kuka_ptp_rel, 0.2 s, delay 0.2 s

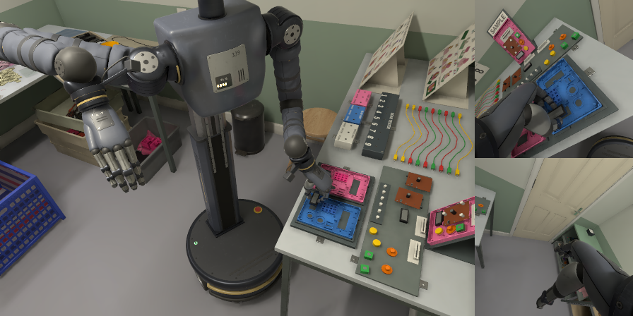R joints 53 124 -32 139 104 -58 31, 330 -371 1265, 0 0 -100, 100 0 0, 96, tips 15 -12 123, 21 106 124, 4 106 125, -13 107 122, -28 104 102. L joints -5 12 -33 115 -21 -94 63, 379 147 852, -12 -2 -99, -84 -54 11, 10, tips 15 -28 124, 15 -63 125, 7 -44 69, -10 -41 61, -21 -40 55. Torso joints 826. Base. Camera 900 -399 1740, -65 33 -68, 51 86 -7

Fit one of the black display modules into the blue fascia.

R: PTP_REL {A1 -0.07, A2 -0.03, A3 0.13, A4 0.03, A5 -0.02, A6 -0.04, A7 0.10}
L: PTP_REL {A1 -0.01, A2 0.06, A3 0.12, A4 -0.19, A5 0.11, A6 0.26, A7 0.01}
L: GRIP(0.0)
